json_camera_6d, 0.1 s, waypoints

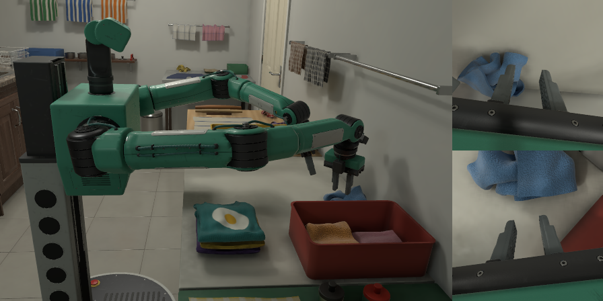R 366 120 1196, 6 89 45, 75 26 -61, 32. L 298 64 1318, 31 90 31, 5 -34 94, 34. Base. Camera 610, 3 -94 -34
{"right": {"position": [0.366, 0.120, 1.196], "rotation": [0.661, -0.372, 0.652, 0.748, 0.259, -0.611], "gripper": 0.032}, "left": {"position": [0.298, 0.064, 1.318], "rotation": [-0.948, 0.281, 0.146, 0.045, -0.336, 0.941], "gripper": 0.034}, "base": [0.000, 0.000, 0.000]}

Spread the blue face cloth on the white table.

{"right": {"position": [0.366, 0.120, 1.195], "rotation": [0.664, -0.370, 0.650, 0.745, 0.258, -0.615], "gripper": 0.032}, "left": {"position": [0.298, 0.065, 1.318], "rotation": [-0.949, 0.284, 0.137, 0.036, -0.335, 0.942], "gripper": 0.034}, "base": [0.000, 0.000, 0.000]}
